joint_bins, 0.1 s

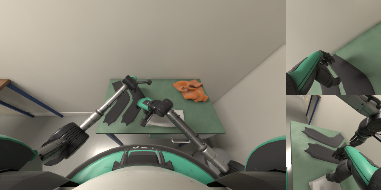R joints 0 20 -38 119 15 -64 0, 349 4 882, 5 4 -100, 72 69 6, 60, tips 15 9 124, 21 84 126, 4 85 125, -12 84 121, -27 87 109. L joints 26 13 -41 88 -6 -68 48, 543 61 883, 11 1 -99, -99 -8 -11, 54, tips 15 -12 124, 21 -81 125, 4 -82 125, -13 -82 121, -28 -83 109. Torso joints 371. Base. Head 0 53. Camera 84 0 1420, 59 0 -81, 0 -100 0

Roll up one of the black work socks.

137 118 122 117 130 126 123 159 128 128 128 128 128 128 128 128 128 128 128 128 128 128 128 140 127 125 111 132 131 134 144 128 128 128 128 128 128 128 128 128 128 128 128 128 128 128 128 128 128 128 128 128
